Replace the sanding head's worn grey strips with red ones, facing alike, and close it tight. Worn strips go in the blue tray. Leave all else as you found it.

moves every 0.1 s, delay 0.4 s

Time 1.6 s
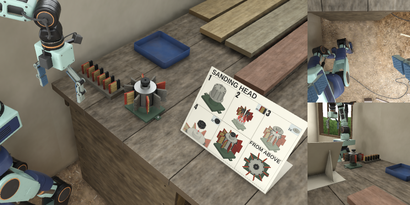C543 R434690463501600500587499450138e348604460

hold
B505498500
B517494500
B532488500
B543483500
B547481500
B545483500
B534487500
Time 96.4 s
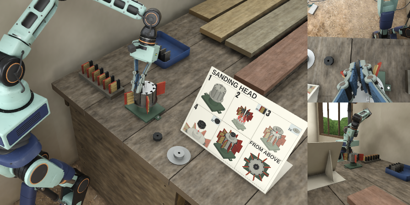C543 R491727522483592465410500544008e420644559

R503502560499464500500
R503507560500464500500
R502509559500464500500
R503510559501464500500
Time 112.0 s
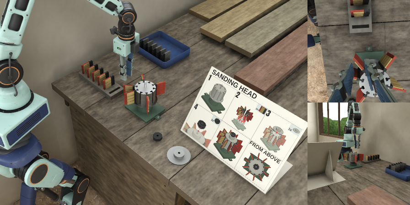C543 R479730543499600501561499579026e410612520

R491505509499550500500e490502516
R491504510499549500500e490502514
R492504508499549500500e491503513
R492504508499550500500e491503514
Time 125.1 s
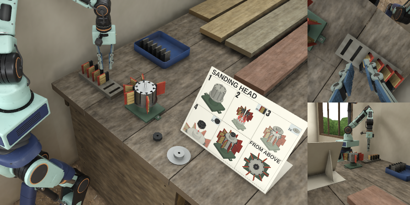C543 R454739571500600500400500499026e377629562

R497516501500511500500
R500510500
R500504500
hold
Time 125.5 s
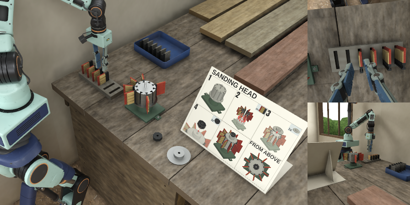C543 R448744575500600500421500561026e369638569

hold
R500507500
R500515500
R500521499e506512508
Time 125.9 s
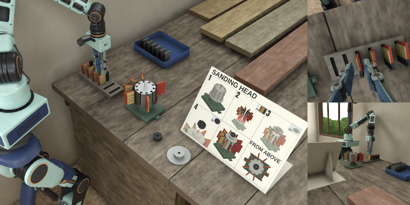C543 R447748575500600500428500569026e369641571

R501521499500501500474e506512508
R500516499e505508505
R500508500501500500500e502504502
Re501502501
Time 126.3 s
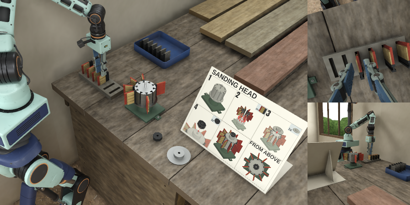C543 R447751575500600500427500569026e370642571

hold
hold
hold
hold
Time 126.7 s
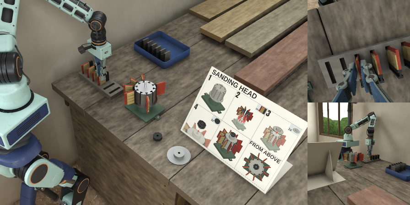C543 R447758575500600500428500569009e372645574

hold
R500492500
R500480501
R500464501
R501452501500498500500
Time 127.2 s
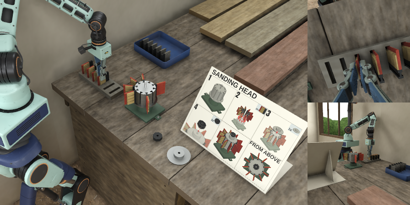C543 R447758575500600500428500569008e372646574

R507450498500488500500
R515455495499476501500e508479483
R523466493500464501500e520481485
R528477491500455501500
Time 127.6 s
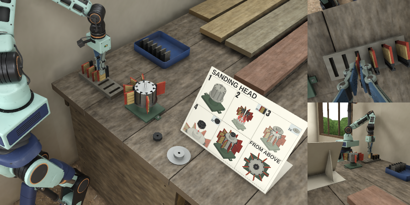C543 R447747575500600501427500569008e370641571

R530487490501451500500
R531491490502451499500
R530492490502452499500
R530492490501451499500
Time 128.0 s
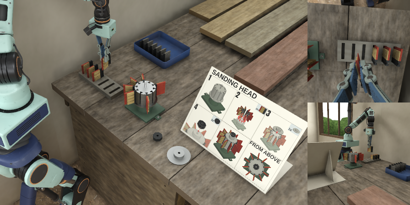C543 R454730573499600500406499534008e372631563

R530492490501450500500
R530492490501450500500e529497487
R530492490501450499500e527499487
R530492490502451499500e527499487
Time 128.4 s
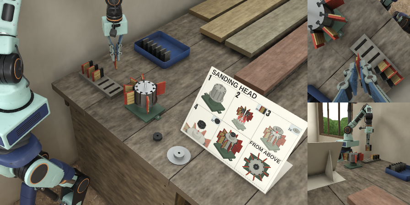C543 R467726568500600500407500463008e386625556

R530492490502451499500
R529493490501452499500
R529493490501451499500
R530493490501450499500
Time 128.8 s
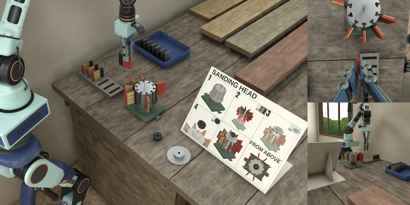C543 R481722564500600500457500410008e399623550

R530493489501450500500
R529495490501452500500
R526503491502457499500
R522510492502463499500
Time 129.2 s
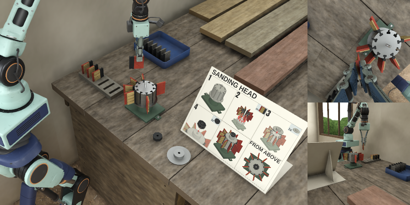C543 R494719560500600500529500404008e411623544

R513515496501478499500e513510499
R505515499500491499500e506507504
R501509500
hold
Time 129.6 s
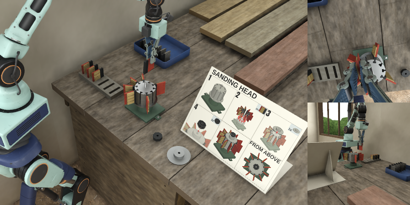C543 R505718555499600500583501444008e422626538

hold
hold
R499505501
R499510501
